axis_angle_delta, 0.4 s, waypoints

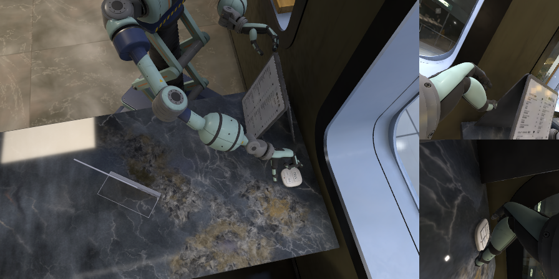R 789 -234 780, 65 -30 -70, 44 89 3, 72, tips 15 -12 123, 15 106 124, 6 43 75, -10 40 66. L 480 81 966, 77 -57 -29, -64 -70 -33, 34, tips 15 -22 124, 21 -71 125, 4 -71 125, -12 -72 122. Camera 771 -749 1998, -23 34 -91, 83 56 0

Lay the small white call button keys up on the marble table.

right position: 0.7 0.1 -0.2; rotation: -0.67 -0.24 0.70 2.3; gripper: 7.2; thumb: 0.0 0.0 0.0; index: 0.0 0.0 0.0; middle: 0.0 0.0 0.0; ring: 0.0 0.0 0.1
left position: 0.0 0.0 0.0; gripper: 3.4; thumb: 0.0 0.1 0.0; index: 0.0 0.0 0.0; middle: 0.0 0.0 0.0; ring: 0.0 0.0 0.0
